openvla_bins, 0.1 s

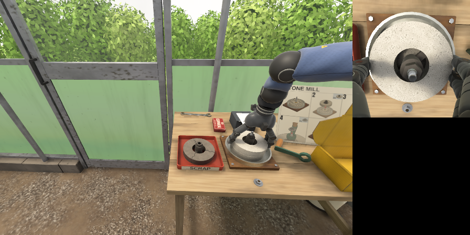R 341 110 669, 3 74 67, 100 3 -8, 142, tips 0 -84 177, 15 81 179, -15 80 179. Base. Head 7 32. Camera 1332, -1 -84 -54

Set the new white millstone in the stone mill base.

128 129 129 128 128 128 213 128 124 127 128 131 128 128 131 128 128 128 128 128 128
